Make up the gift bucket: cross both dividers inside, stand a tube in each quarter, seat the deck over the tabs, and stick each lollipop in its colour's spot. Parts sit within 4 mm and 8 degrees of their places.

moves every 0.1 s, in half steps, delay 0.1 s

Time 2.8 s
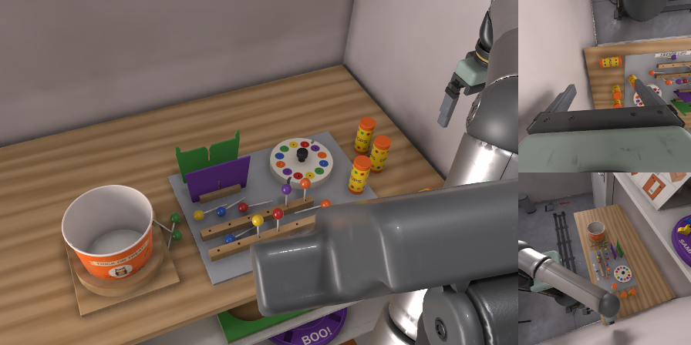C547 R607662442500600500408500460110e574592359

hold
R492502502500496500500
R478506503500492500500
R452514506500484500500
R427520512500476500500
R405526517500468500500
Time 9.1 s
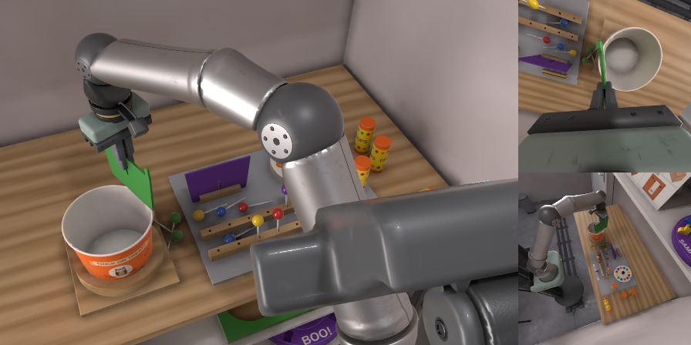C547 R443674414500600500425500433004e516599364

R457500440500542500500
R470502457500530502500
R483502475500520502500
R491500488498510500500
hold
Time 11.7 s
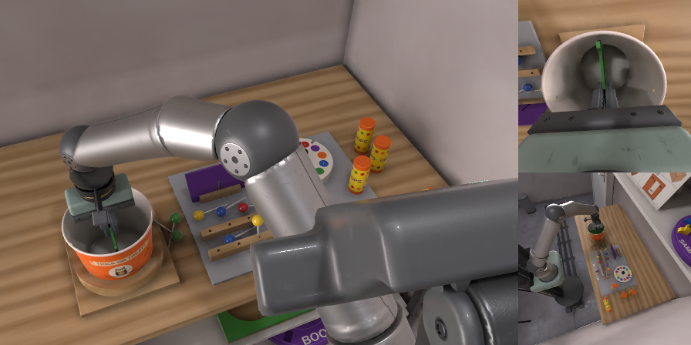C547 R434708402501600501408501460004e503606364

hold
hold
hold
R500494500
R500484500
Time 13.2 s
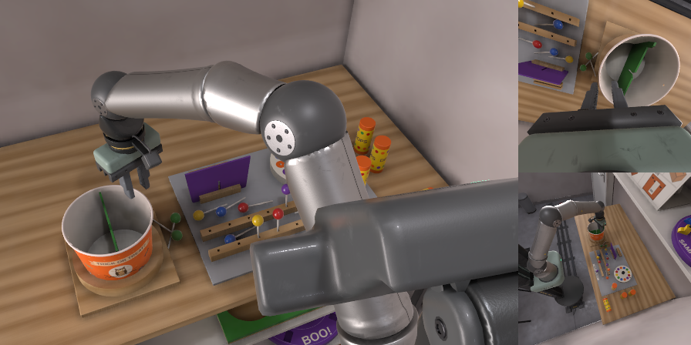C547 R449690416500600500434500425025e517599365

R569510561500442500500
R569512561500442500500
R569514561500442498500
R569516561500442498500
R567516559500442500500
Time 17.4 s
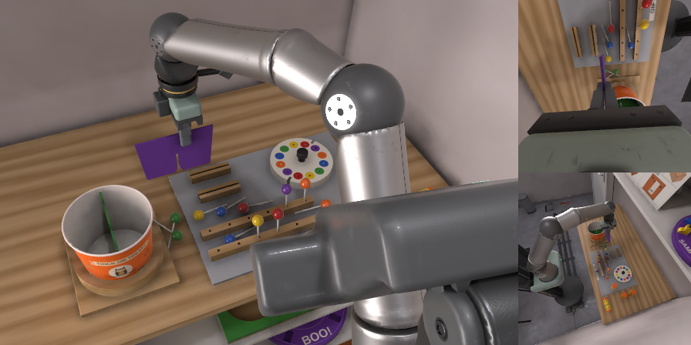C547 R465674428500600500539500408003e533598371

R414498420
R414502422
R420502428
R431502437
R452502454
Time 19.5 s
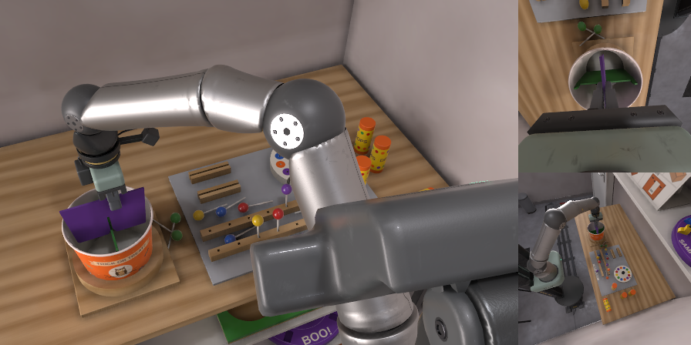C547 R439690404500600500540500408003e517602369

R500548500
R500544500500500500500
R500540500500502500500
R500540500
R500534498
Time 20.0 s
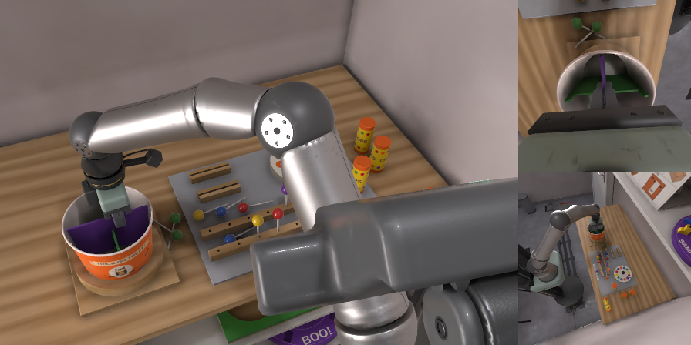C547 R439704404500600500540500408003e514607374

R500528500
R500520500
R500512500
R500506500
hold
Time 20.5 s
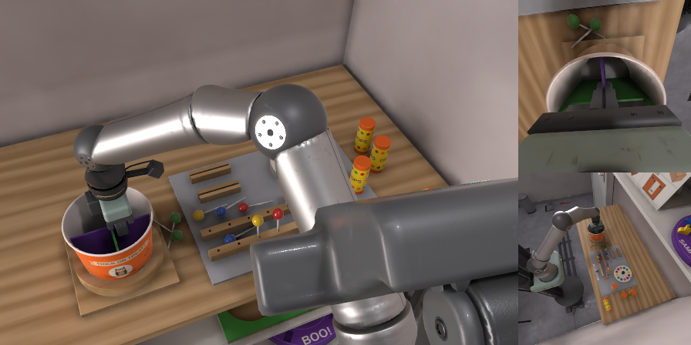C547 R439709404500600501540500408003e513608375

hold
hold
R500498500500502500522
hold
hold
hold
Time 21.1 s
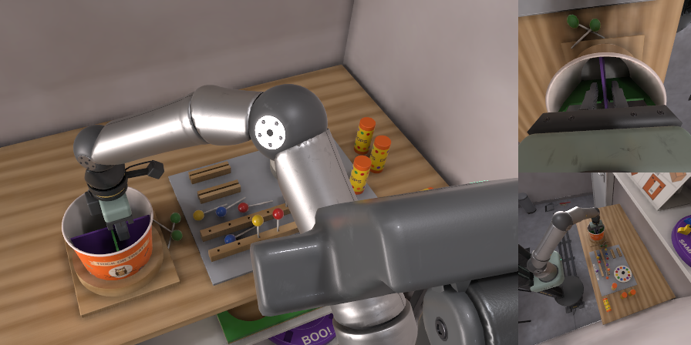C547 R439709404500600501539500408025e513608375

R502494500
R502484500
R500464498
R498442498
R506430504
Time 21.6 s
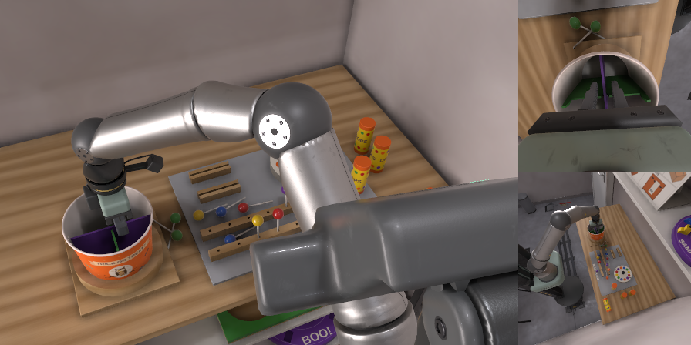C547 R439703404500600501539500408025e514607373

R520428509500502500500
R543444518500508500500
R567466527500512500500
R590488535498516500500
R604502541498520500500
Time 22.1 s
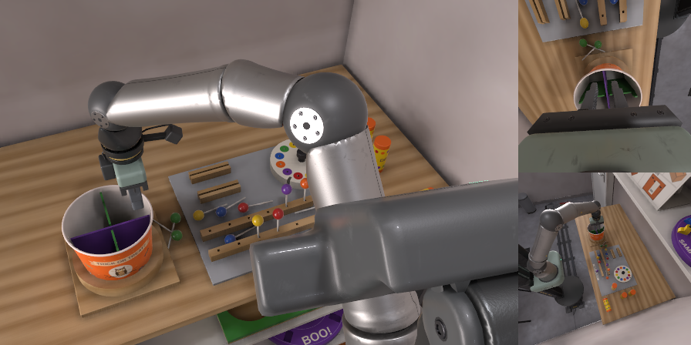C547 R451689409500600501533501406025e523599368

R612508544500520500535
R615510546500520500500
R614508544500520500500
R612508544500520498500
R612508544500520498500
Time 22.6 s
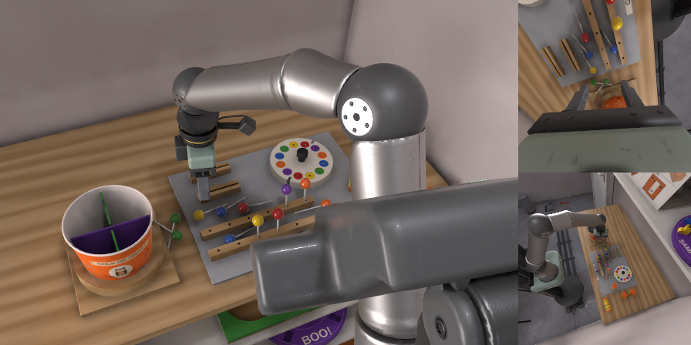C547 R485691422500600500512500401060e541592364

R612510544500520500500e546496500
R614510544500520500500
R615510546500520500500
R613510546500520500500
R612508544500520500500
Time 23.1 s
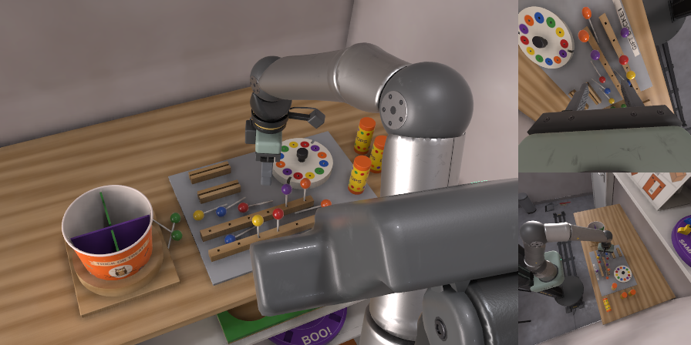C547 R516694435500600500493500400060e552591365

R612508544500520500500
R614510544500522498500
R614510544500522498500
R612508544500520500500
R606512541500518500500
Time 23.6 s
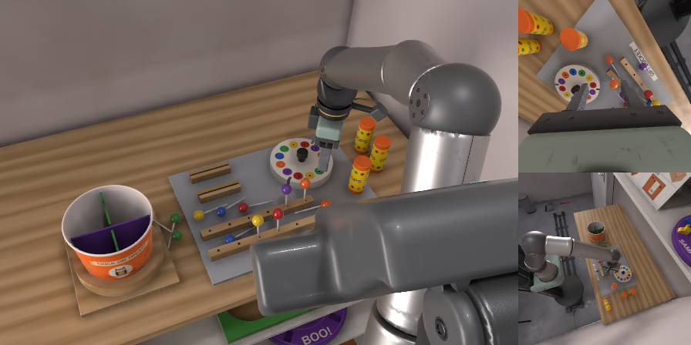C547 R548696448500600500473500404060e562595369

R594520537502516500500
R570526528502512500500
R545530518500508500500
R522530509500504498500
R506524504
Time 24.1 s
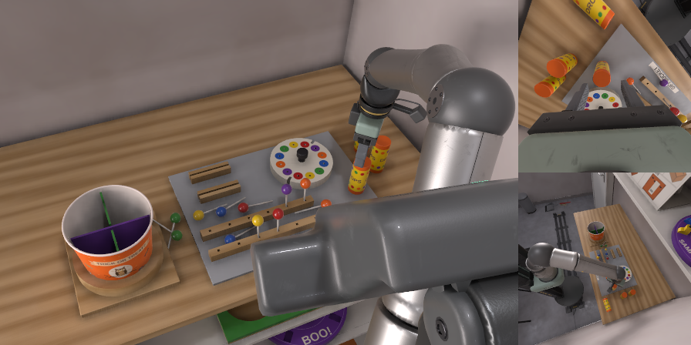C547 R565704454500600500463500407060e569601376

R500514500
hold
hold
hold
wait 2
R498512502
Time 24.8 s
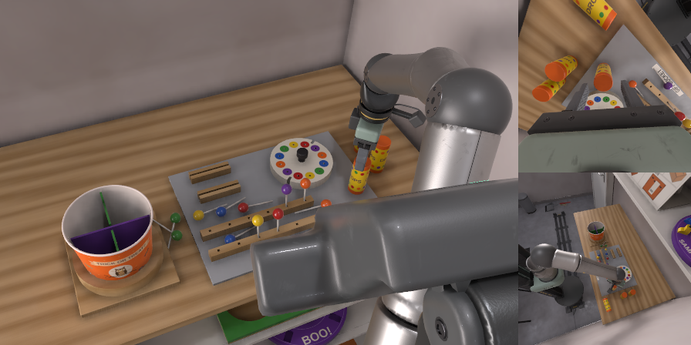C547 R565705454500600500463500407060e569601376

R494524506
R494530506
R494526506500502500473
R496516502
hold
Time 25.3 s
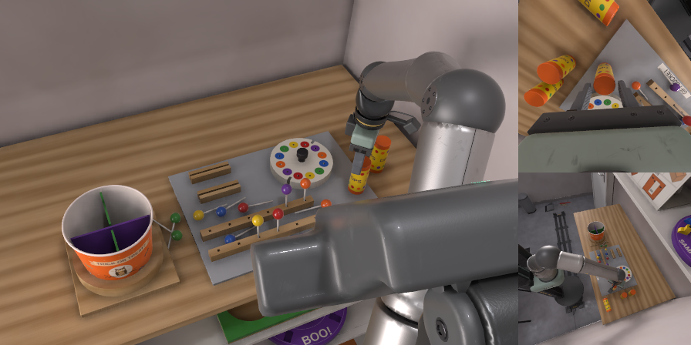C547 R564711456500600500463500407038e569604380

hold
R500500500
R500490500500498502495
R500476500
R500452500500500500500
R500432500
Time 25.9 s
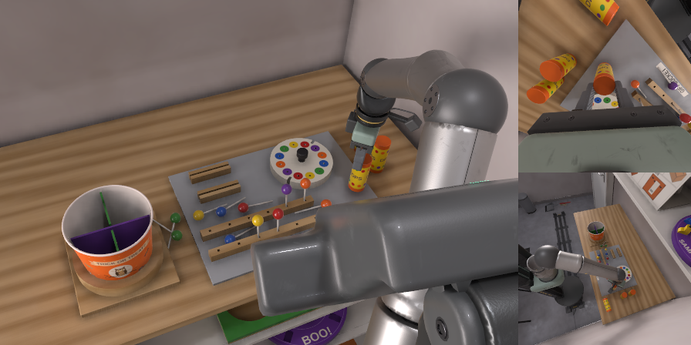C547 R564706456500600500463500407038e569602377

R500416500
R496410498
R482418495
R465432488
R439452479
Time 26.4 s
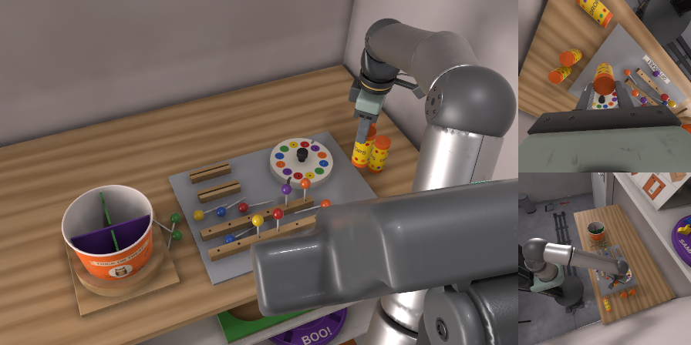C547 R560684454500600500463500407038e565595369

R414470470e473480473
R398482465e471482477
R390488464
R388492462
R388492462
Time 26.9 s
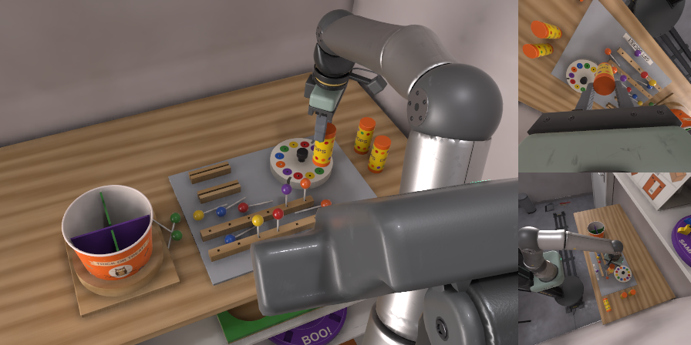C547 R535679446500600500463500407038e558591363

R388490462
R388490462
R388492462
R388492462
R388490462
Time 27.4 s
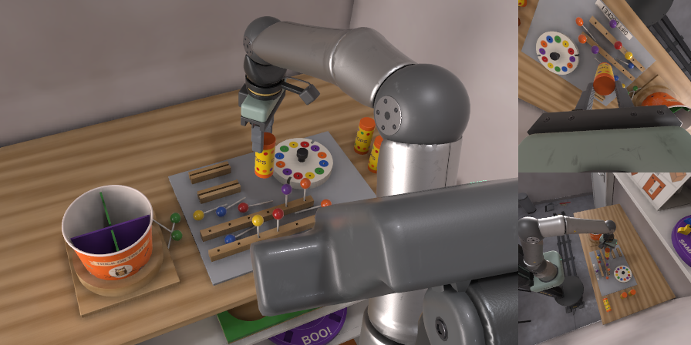C547 R501676434500600500463500407038e546589360

R388490462
R390490462
R388492462
R388492462
R386492462
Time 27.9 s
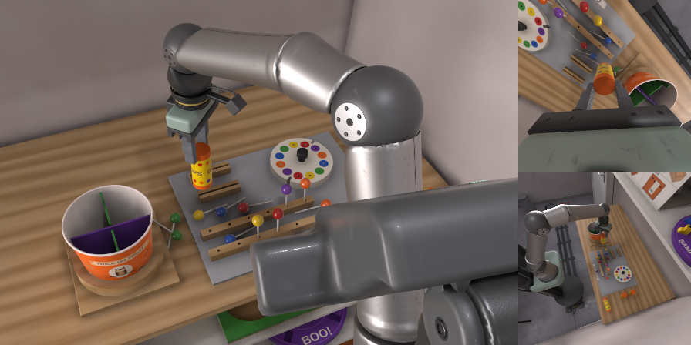C547 R470674423500600500463500407038e533592363

R388490462
R388492460e445530519
R388496460
R390500464
R398500465
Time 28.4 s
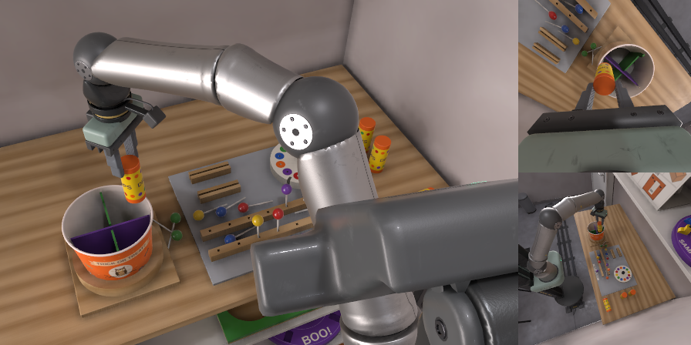C547 R439672412500600500463500407038e516601367

R412502470
R439502479
R461502488
R484500495
R496500498
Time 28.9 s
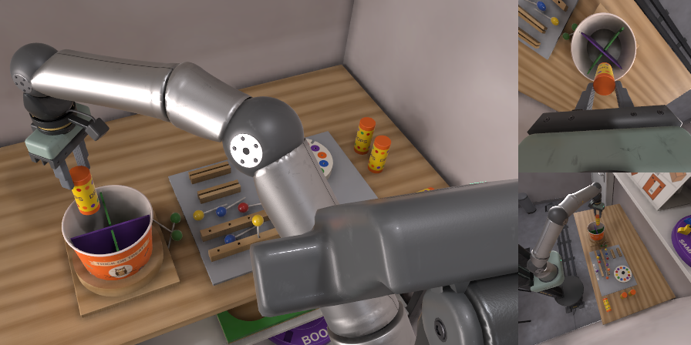C547 R423673406500600500463500407038e505608367

hold
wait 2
R502512500
R502526500
R500548500
R500566500
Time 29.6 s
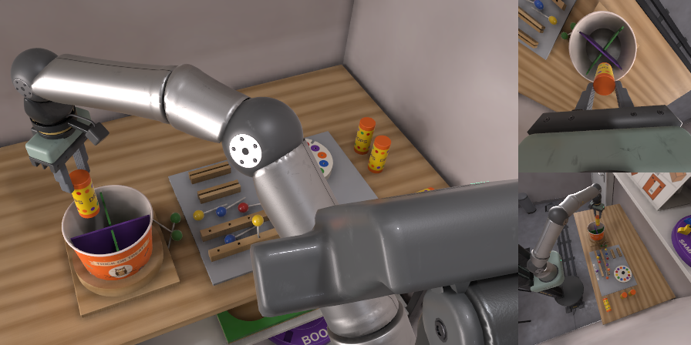C547 R424677406500600500463500407038e505608368

R500578500
R500580500
R500580500
R500576500
R500564500
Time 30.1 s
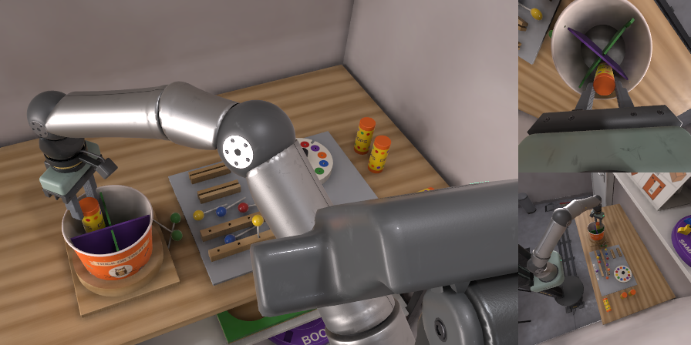C547 R424698406500600500463500407038e502613371

R500546500
R500528500
R500514500
R500506498
hold
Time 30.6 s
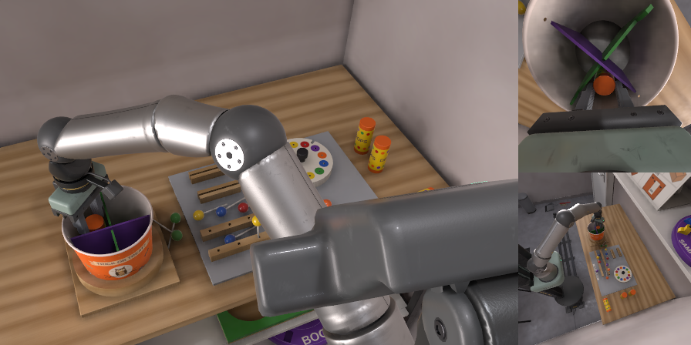C547 R424708406500600500463500407038e501616373

hold
hold
R500500500500500500510
R500500500500500500505
hold
hold
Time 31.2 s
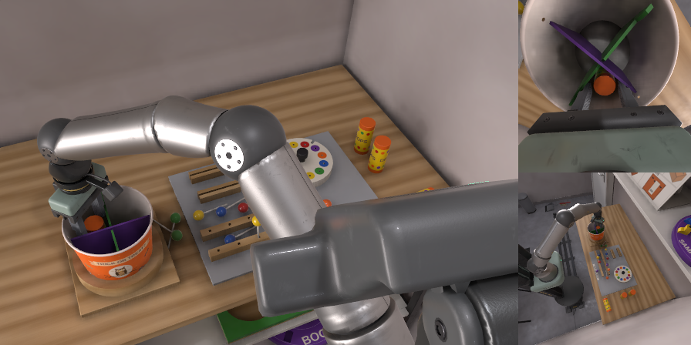C547 R424708406500600500463500407043e501616373

R500494500
R500482500
R500464500
R500444500
R508434506
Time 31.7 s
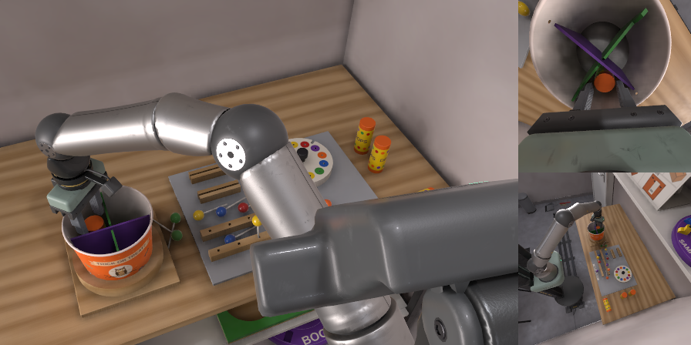C547 R424702406500600500463500407043e502613371

R521434511e528476497
R541448522
R566468537
R586488546
R597502553
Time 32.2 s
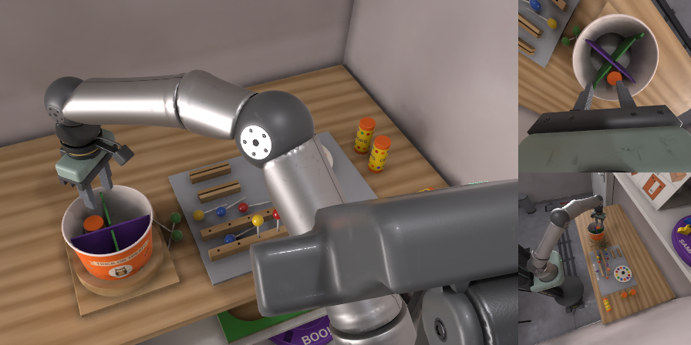C547 R435689412500600500463500407043e514605371

R603508557500500500517
R605508557
R605508557
R605508557
R603508557
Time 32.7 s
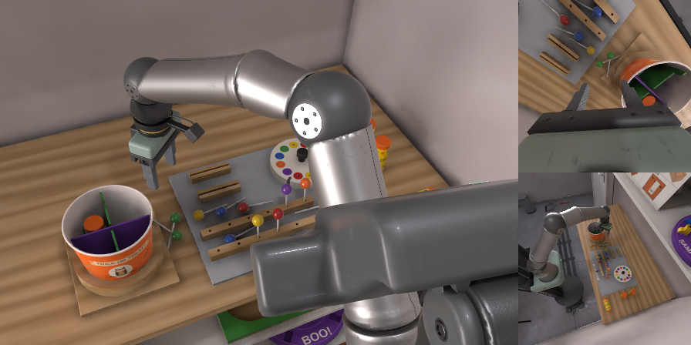C547 R464691428499600500463500407060e530600373

R603508557
R605510557e551502517
R605510557
R605508557
R603508557
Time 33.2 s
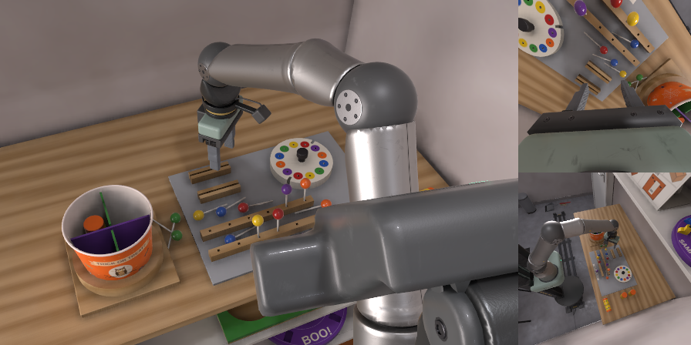C547 R490693443500600500463500407060e541600376

R605508557
R605508557
R603508557
R605508557
R605510557
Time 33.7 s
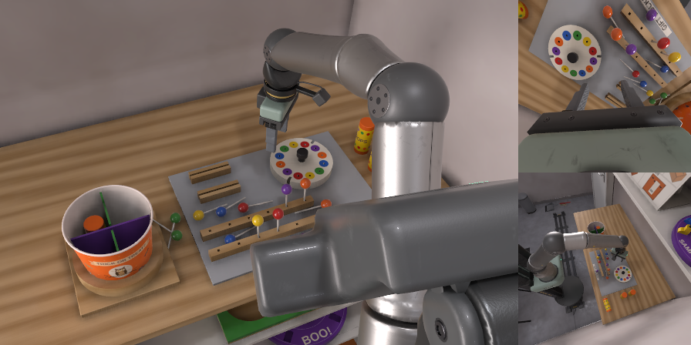C547 R522695460499600500463500407060e555605383

R605510557
R603510557
R603508557
R605508557
R605508557
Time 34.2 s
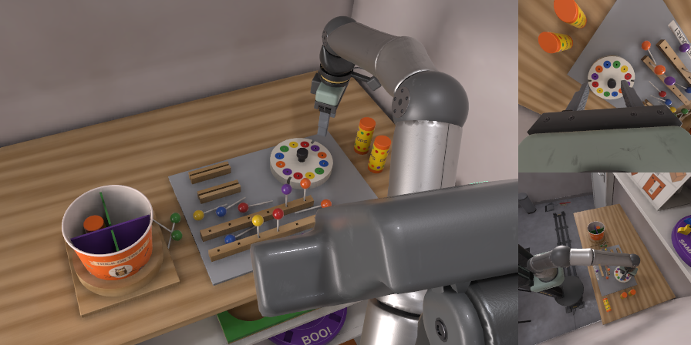C547 R551698476499600500463500407060e566616391

R597512551
R582520546
R564526535
R541532522
R519528511
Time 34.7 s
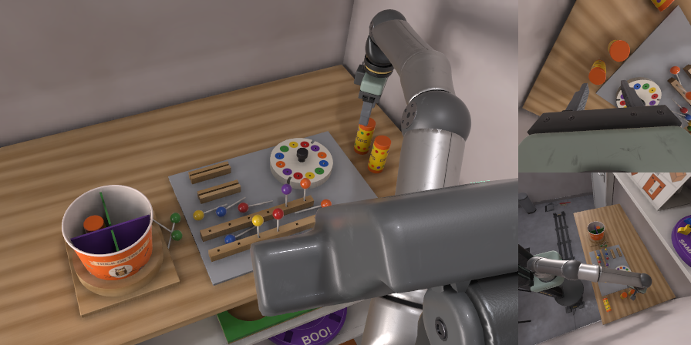C547 R573703489499600500463500407060e572631400

R506522504500500498500
R500514502
hold
R500502500
hold
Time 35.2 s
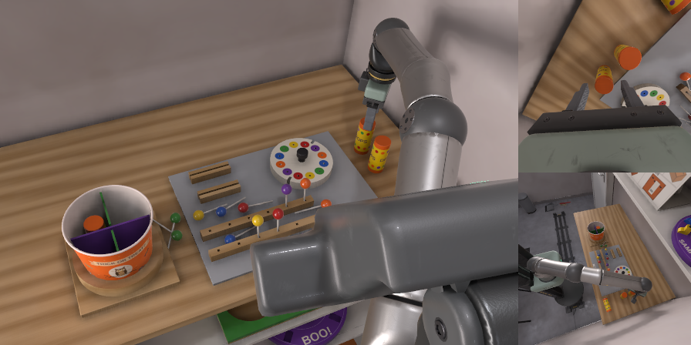C547 R575707490500600500463500407060e572633400

hold
hold
R500512500
R502524500e510512503
R504528500
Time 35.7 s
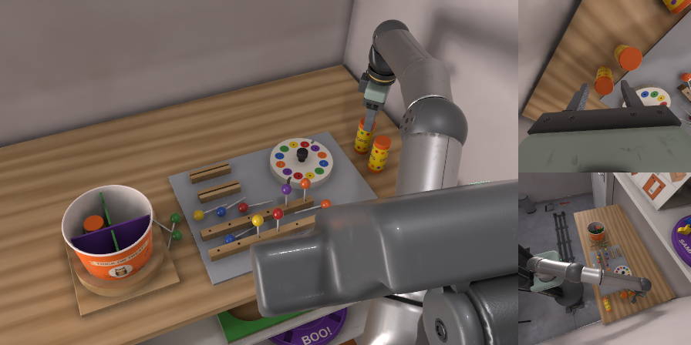C547 R575710489500600500463500407060e573634401

R502524500500500500474
R500516500
hold
hold
R502502500
R502492500500500500495
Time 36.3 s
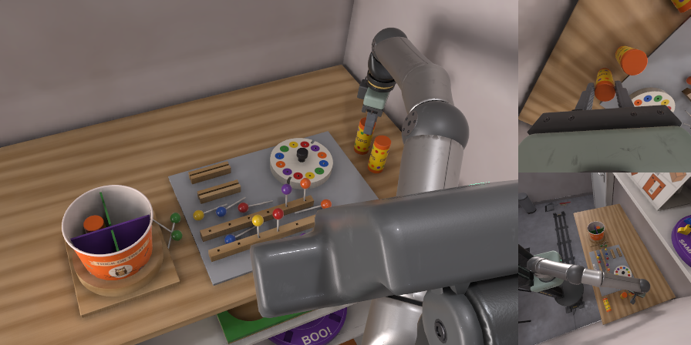C547 R575713490500600500463500407038e574635401

R500478500
R500452500
R500432500
R500416500
R498410500
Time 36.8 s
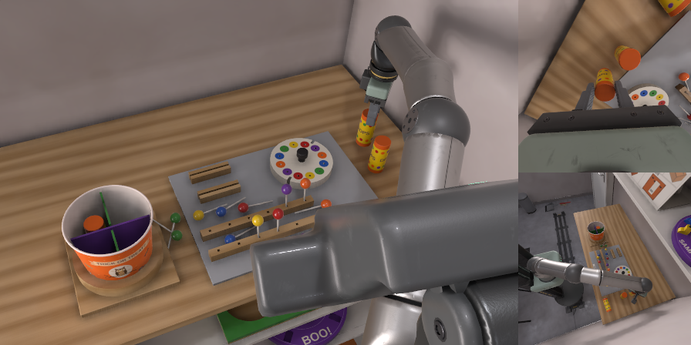C547 R575701490500600500463500407038e573631399

R490414495
R475424483
R454444468
R436462455
R419476442
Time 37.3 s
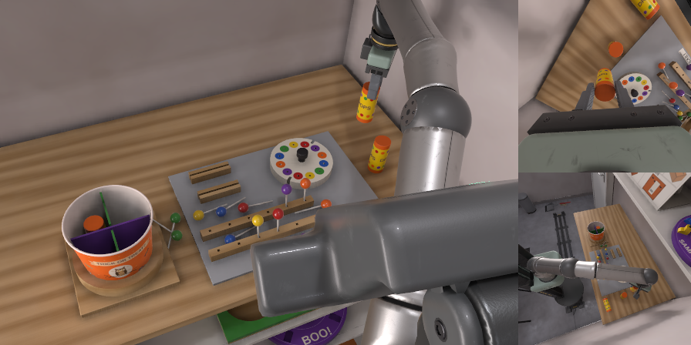C547 R568682484500600500463500407038e568618392

R407486435
R402492433
R402492433
R402492433e474454455
R400490431
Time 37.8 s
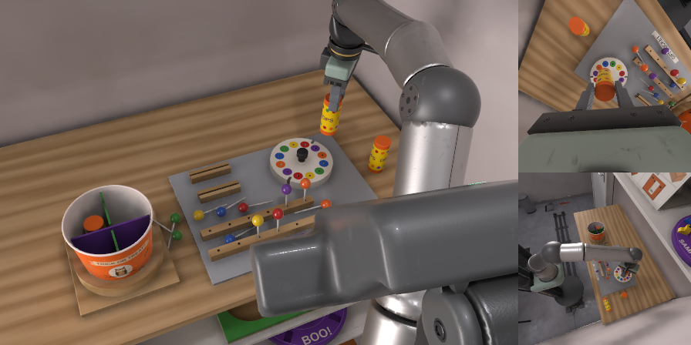C547 R542678466501600500463501407038e560601378

R402490433
R402490433
R402492433
R402492433
R402490433
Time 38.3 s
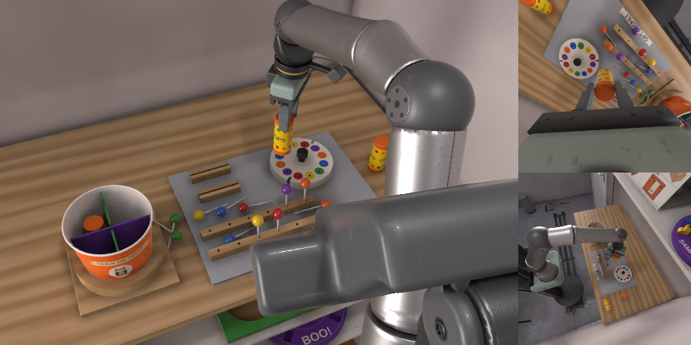C547 R515676447501600500463500407038e551593367

R404490433
R402492431
R402492433
R402490433
R402490433
